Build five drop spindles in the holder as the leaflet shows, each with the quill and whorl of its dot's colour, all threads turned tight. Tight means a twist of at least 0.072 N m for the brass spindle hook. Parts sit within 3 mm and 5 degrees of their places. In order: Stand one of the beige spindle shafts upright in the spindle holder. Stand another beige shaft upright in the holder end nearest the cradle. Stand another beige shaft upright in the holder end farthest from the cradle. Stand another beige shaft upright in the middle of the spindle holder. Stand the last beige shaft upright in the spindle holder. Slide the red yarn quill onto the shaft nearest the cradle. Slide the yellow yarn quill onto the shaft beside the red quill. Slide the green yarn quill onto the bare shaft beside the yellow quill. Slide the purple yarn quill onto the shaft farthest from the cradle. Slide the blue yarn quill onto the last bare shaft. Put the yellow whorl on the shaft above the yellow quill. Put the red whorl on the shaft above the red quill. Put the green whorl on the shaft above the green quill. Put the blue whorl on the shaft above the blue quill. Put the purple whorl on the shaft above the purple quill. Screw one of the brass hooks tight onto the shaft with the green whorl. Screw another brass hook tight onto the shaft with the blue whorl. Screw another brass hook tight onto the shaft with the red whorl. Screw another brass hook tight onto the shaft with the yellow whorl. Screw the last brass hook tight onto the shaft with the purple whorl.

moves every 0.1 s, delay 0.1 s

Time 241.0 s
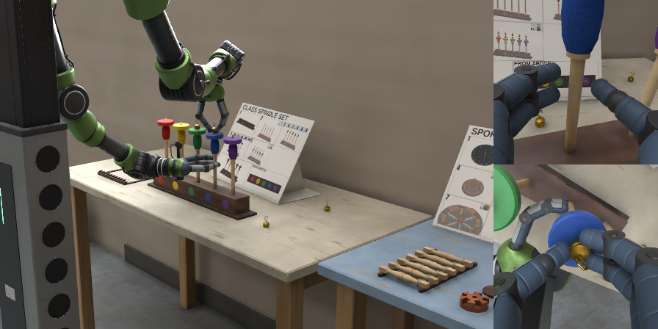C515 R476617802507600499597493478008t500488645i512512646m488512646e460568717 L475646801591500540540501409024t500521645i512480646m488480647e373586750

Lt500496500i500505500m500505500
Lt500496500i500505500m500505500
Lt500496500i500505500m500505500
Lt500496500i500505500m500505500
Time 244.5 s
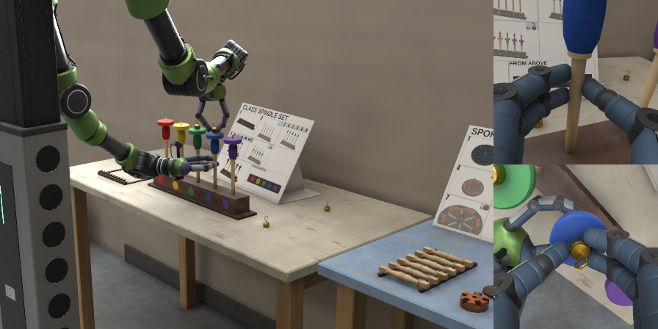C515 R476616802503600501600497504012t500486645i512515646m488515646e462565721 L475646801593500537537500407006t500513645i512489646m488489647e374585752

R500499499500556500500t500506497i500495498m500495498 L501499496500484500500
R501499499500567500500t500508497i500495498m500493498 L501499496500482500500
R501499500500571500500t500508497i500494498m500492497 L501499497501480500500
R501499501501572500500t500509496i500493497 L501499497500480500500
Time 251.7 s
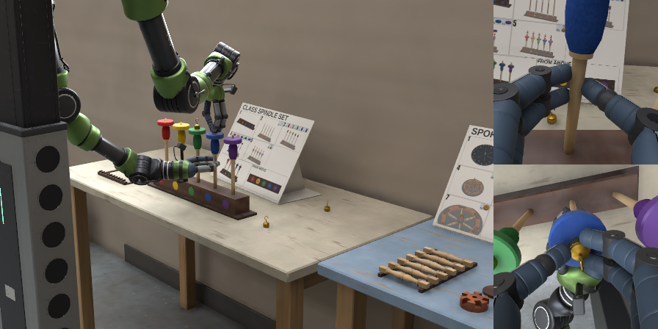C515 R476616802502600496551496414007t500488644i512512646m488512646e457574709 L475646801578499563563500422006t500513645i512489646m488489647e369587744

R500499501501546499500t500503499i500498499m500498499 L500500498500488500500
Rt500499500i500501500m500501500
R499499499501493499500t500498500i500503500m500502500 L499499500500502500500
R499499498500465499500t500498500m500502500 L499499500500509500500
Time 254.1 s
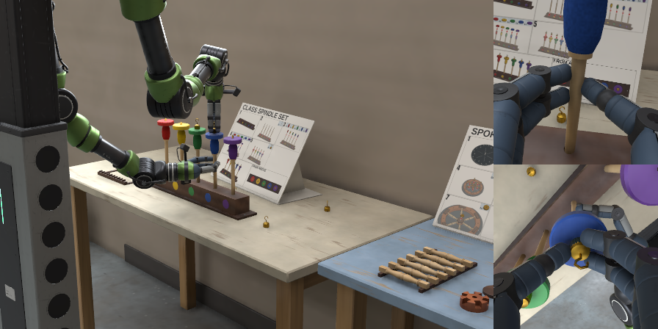C515 R476616802500600497502497400010t500487644i512513646m488515646e453577705 L475646800569500573573500431006t500513645i512489646m488489647e368587742

hold
hold
Rm500499500
hold
hold
R500500498
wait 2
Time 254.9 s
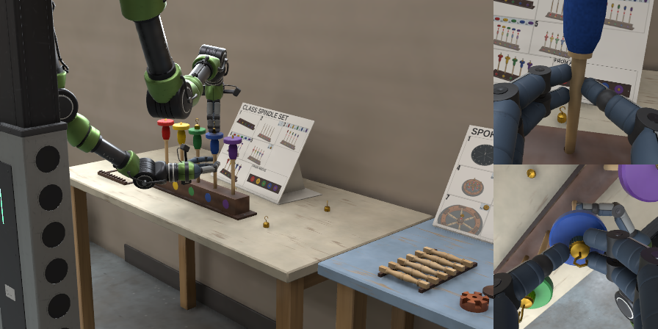C515 R476616803500600497500497400012t500486644i512515646m488515646e453577705 L475646801568500573573500432006t500513645i512489646m488489647e368587742

hold
R499499498499480499500 L499499500500505500500
R498499498499460499500 L499499501500510500500
R498499499500441500500 L498499502500516500500
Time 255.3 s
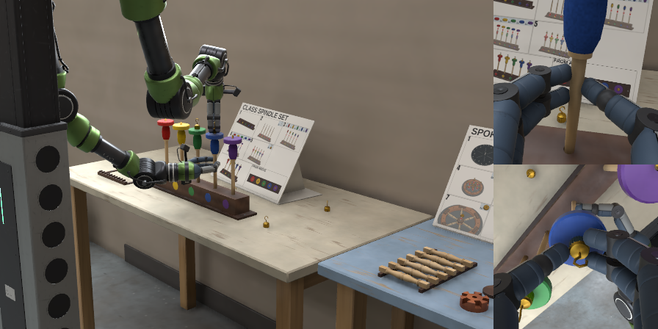C515 R476616802500600497504497400012t500486644i512515646m488515646e453577705 L475646800569500572572500431006t500513645i512489646m488489647e368587742

R498499499500433501500 L498499502500518500500
R498499499500429501500 L498499502500520500500
R498498498501428501500 L498499502500520500500
R498498498501431501500 L499499502500519500500
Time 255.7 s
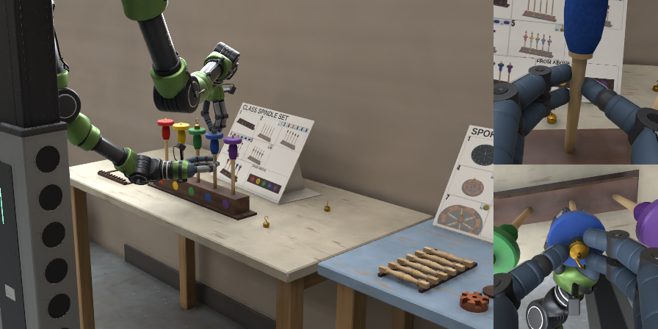C515 R476617802503600497571495430013t500485644i512515646m488515646e458573710 L475646801582499557557500418006t500513645i512489646m488489647e369587745

R498499498501437501500t500497501i500498501m500497501 L498499502500517500500
R499499498500454501500t500500501i500499500m500499500 L499499501500512500500
Rt500506498i500495498m500495498 L499499500
R500499499500508500500t500512495i500491496m500492496 L500499498500498500500
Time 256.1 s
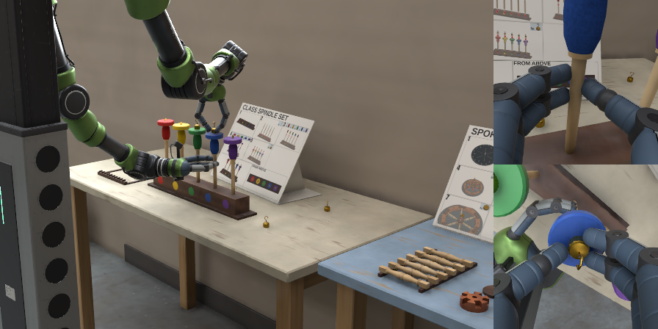C515 R476616802503600501600497498013t500484645i512515646m488514647e462566719 L475646801592499538538500408006t500513645i512489646m488489647e373586752

R500499500500535499500t500507497i500495498m500495498 L501499497500491500500
R500498500500556499500t500506498i500494498 L501499496500485500500
R500498500500567500500 L501499496500481500500
R500499500501571500500i500493498m500495498 L501499496500480500500
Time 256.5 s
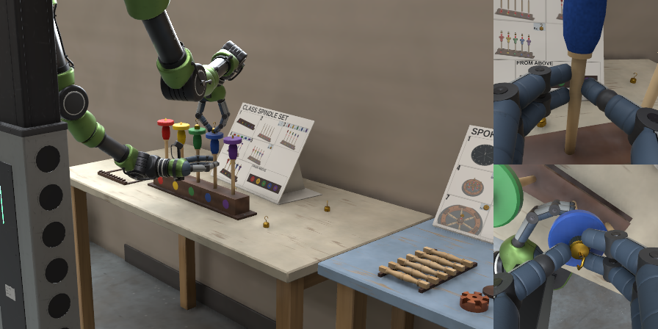C515 R476617802504600499596496472008t500487644i512514646m488512645e461568716 L475646801589500545545500411006t500513645i512489646m488489647e372586749

R501499500501572500500t500507497i500492497m500494498 L501499497500480500500
R501499500501569500500t500509497i500491497m500493498 L501499497500481500500
R501499501501563500500t500507497i500493497m500494498 L501500498500483500500
R501499500501546499500t500502499i500498499m500499499 L500500498500488500500
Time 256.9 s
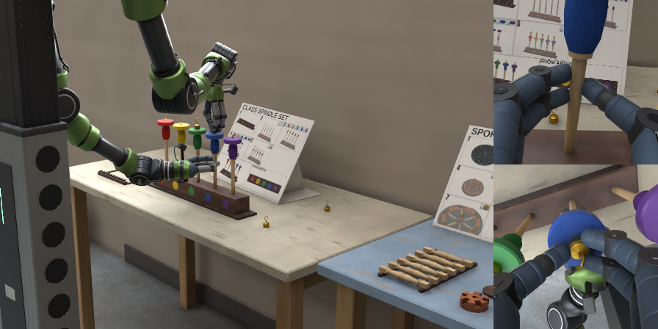C515 R476616802502600496542496409008t500487644i512513646m488511645e456575707 L475646801576499565565500424006t500513645i512489646m488489647e368587743

R500499500501524499500t500499500i500501500m500501500
R499499499501493499500t500498500i500502500m500503500 L499500499500502500500
R498499499500465500500 L499499500500509500500
R498499498500444500500m500501500 L498499501500515500500
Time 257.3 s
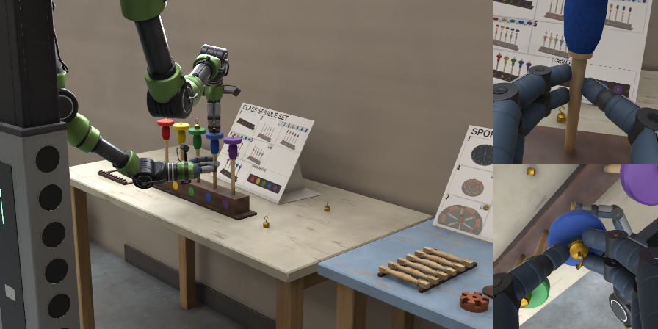C515 R476616802500600496507496400011t500486644i512515646m488513645e453577705 L475646801570500572572500430006t500513645i512489646m488489647e368587742

R498499498500433500500 L498499502500518500500
R498499498501429500500 L498500502500520500500
R499499498501428501500 L499500502500520500500
R499498498500431501500 L499500502500519500500
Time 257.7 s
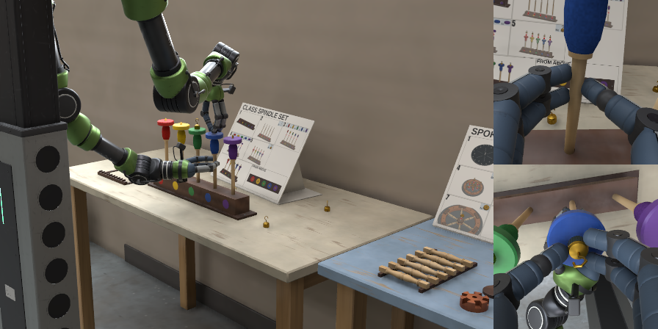C515 R476617802504600497571495430013t500485644i512515646m488514645e458573710 L475646801582499557557500418006t500513645i512489646m488489647e369587745

R498498498500437501500t500501501i500498501m500499501 L498499501500517500500
R498498498500454501500i500502501m500498501 L498499500500513500500
Rt500500501i500501501m500501501
R500499499500508500500t500502499i500497499m500498499 L500499498500498500500
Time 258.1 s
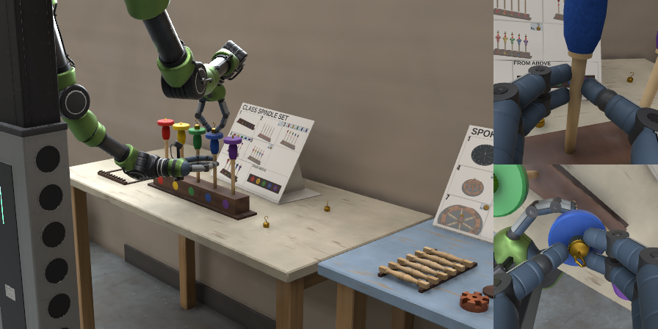C515 R476616802504600501600496498012t500485645i512515647m488514646e462566719 L475646801592499538538500408006t500513645i512489646m488489647e374586752

R500499500500535500500t500505498i500494498m500496498 L501499497500490500500
R501500500500556500500t500504498i500495498m500497498 L501499496500484500500
R501499500500566500500m500497499 L501499496501481500500
R501499500500571500500t500504498i500496499m500496499 L501499496501480500500
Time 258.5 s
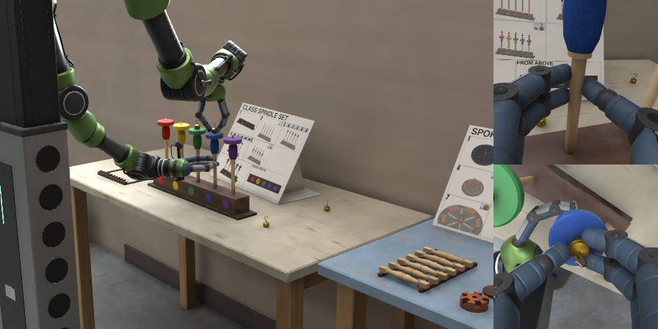C515 R476616802504600499596496472010t500487644i512514646m488513646e461568716 L475646801589499545545500411006t500513645i512489646m488489647e372586749

R500499500501572500500t500506498 L501499497500480500500
R500500500501570500500t500507497i500494498m500495498 L501499497500481500500
R500499500501563500500t500505498i500495498 L501500497500483500500
R501499500501546500500t500502499i500498499m500499499 L500500498500488501500
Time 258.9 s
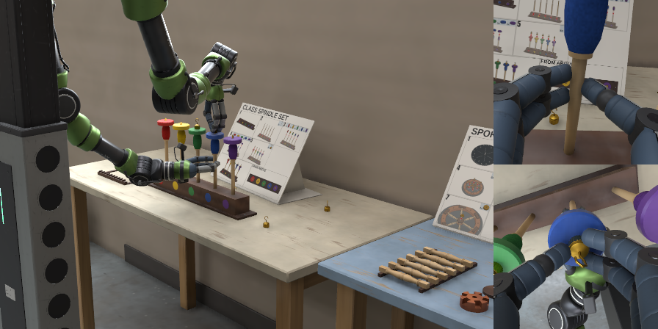C515 R476616802502600496542496409009t500487644i512514646m488512646e456575707 L475646801576499565565500424006t500513645i512489646m488489647e369587743

Rt500499500i500501500m500501500
R499499499501492499500t500498500i500502500m500502500 L499499500500502500500
R498499498500465499500 L499499501500510499500
R498499498500444500500 L498499501500515499500
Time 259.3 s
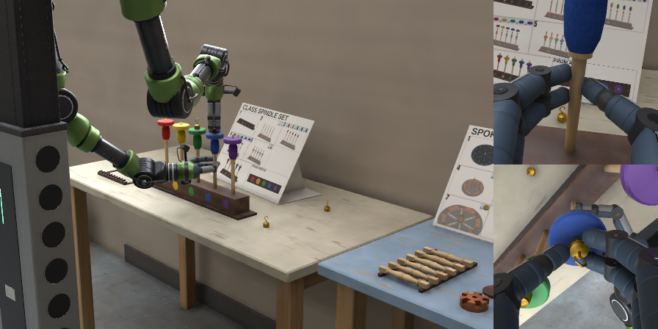C515 R476616802500600497507497400011t500486644i512515646m488513645e453577705 L475646801569500572572501431006t500513645i512489646m488489647e368587742

R498499498500434500500 L498499501500518500500
R498500498500429501500 L498499502500520501500
R498499498500428501500 L499499502500520501500
R498498498500430501500 L498500502500519500500
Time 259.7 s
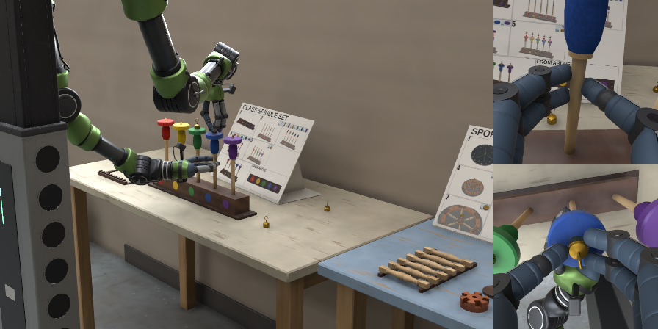C515 R476617802504600497571495430013t500485644i512516646m488514645e458573710 L475646801582499557557500418006t500513645i512489646m488489647e369587745

R498498498501437501500t500496502i500497501m500499502 L498500501500517500500
R499498498501454501500t500499501i500499500m500500501 L498499501500512500500
R499499498500476501500t500506498i500495498m500496498 L499499499
R499499499500507500500t500513495i500490496m500491496 L500499498500498500500
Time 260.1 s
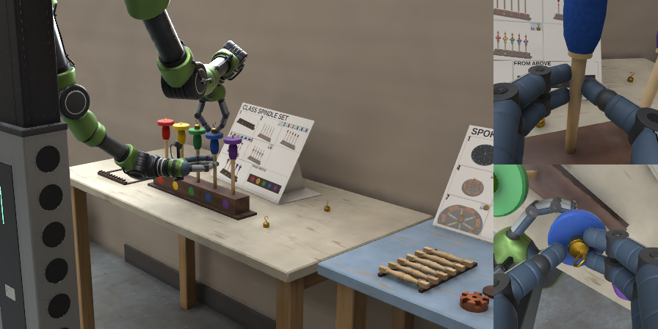C515 R476616802504600501600496498015t500483645i512515647m488514647e462566719 L475646801592499539539500408006t500513645i512489646m488489647e373586751

R500499500499535500500t500513495m500491496 L501499497500491500500
R500499500500556500500t500510497i500490497m500493498 L501499496500485500500
R501499500500567500500t500508497m500493498 L501499496500482500500
R501500500501571500500i500490496 L501499496500480500500
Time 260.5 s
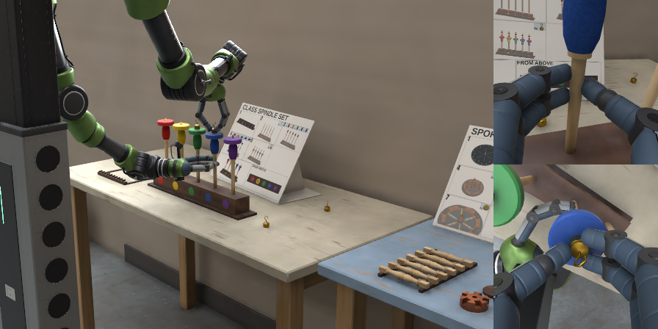C515 R476616802504600499596496472007t500488643i512513646m488511645e461568716 L475646801589500545545500411006t500513645i512489646m488489647e372586749

R501500500501572500500 L501499497500480500500
R501500500501569500500 L501499497500481500500
R500500500501563500500t500506497i500493497m500495498 L501499497500483500500
R500499500501546500500t500502499i500498499m500499499 L500499498500488500500
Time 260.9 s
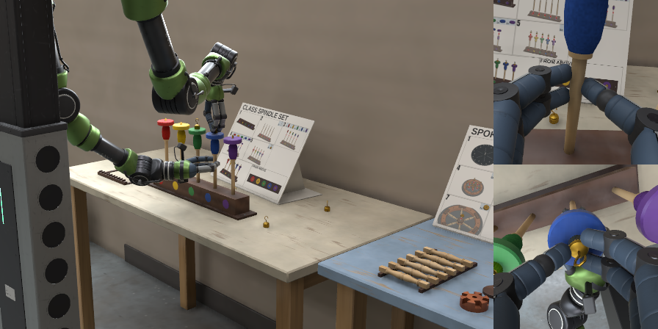C515 R476616802502600496542496409007t500488644i512513646m488510645e456575707 L475646801576500565565500424006t500513645i512489646m488489647e369587743

R499499500501527500500t500499500i500501500m500501500 L500500498500493500500
R500499500501512499500t500498500i500502500m500502500
Ri500502500m500502500
hold
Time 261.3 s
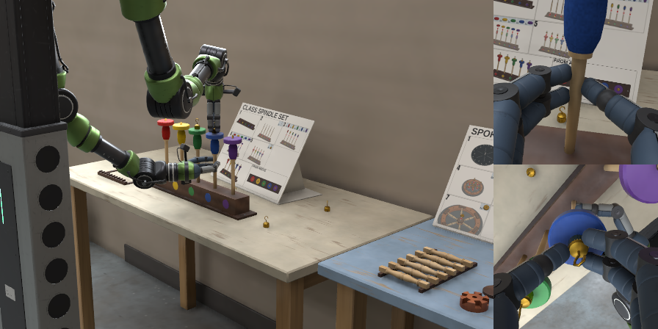C515 R476616803500600497501497400011t500486644i512514646m488512645e453577705 L475646801569500573573500431006t500513645i512489646m488489647e369587742

hold
Rt500501500
R499499499500497500500 L499499499
R499500499499481501500 L499499500500505500500
R498500498499461501500 L498499501500510500500
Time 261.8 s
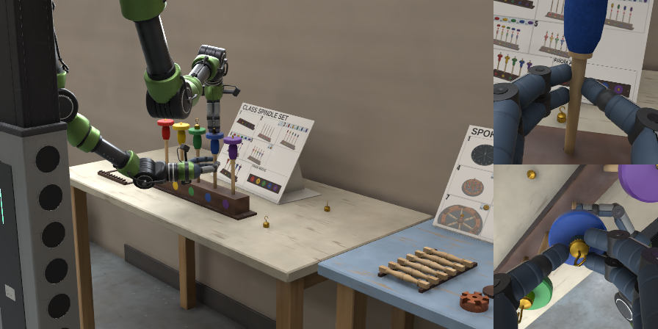C515 R476616803501600497501497400012t500486644i512516646m488513645e453577705 L475646801569500573573500431006t500513645i512489646m488489647e368587742

R498500498499443501500 L498499502500515500500
R498499498500433501500 L498499502500518500500
R498499498501429501500 L498499502500520500500
R499498499501428501500 L498499502500520500500
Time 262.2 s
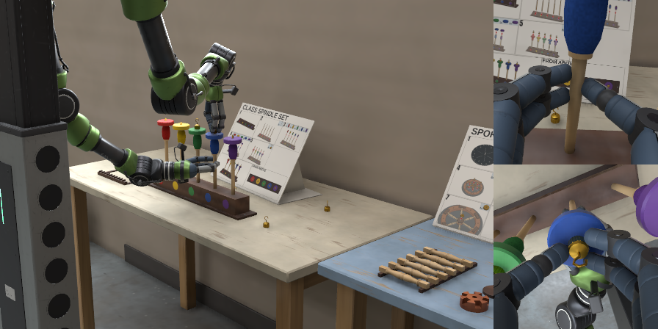C515 R476617802502600496555495416012t500485644i512516646m488513645e457574709 L475646801579500562562500421006t500513645i512489646m488489647e369587744

R499499498501431501500 L498499502500519500500
R499498498500437501500t500496502i500497501m500499502 L498499501500517500500
R499499498500454501500m500503502 L498499500500512500500
Rt500500501i500499500m500500501
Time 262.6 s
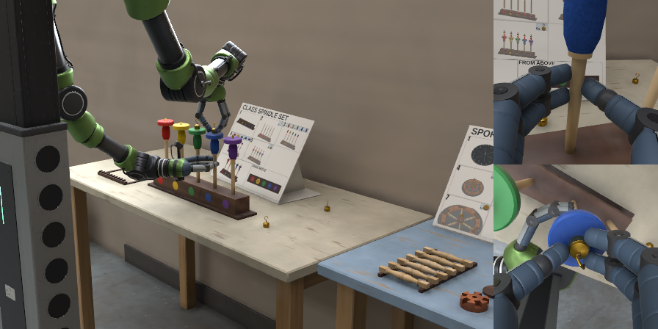C515 R476617802504600499599496484013t500485644i512516646m488514646e461567718 L475646801591500542542500409006t500513645i512489646m488489647e372586750

R499499499500507500500t500509498i500495498m500494498 L500499498500498500500
R500499499500535500500t500514495i500491496m500489496 L501499497500491500500i500511495
R500499500500556500500t500501500i500499500m500499500 L501499496500485500500
R501499500500567500500t500503499i500496499m500496499 L501499496500482500500
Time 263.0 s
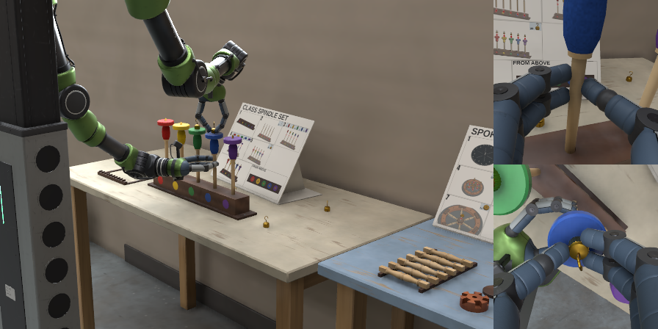C515 R476617802504600499599496490009t500487645i512513646m488512646e461566719 L475646801591500541541500409006t500513645i512489646m488489647e373586750

R501499500500571500500t500508497i500492498m500492497 L501499496501480500500
R500499500501572500500t500511495i500491497m500490496 L501499497501480500500
R500499500501569500500i500491497m500490496 L501499497500481500500
R500499500501563500500t500507497i500494498m500493498 L501500497500483500500
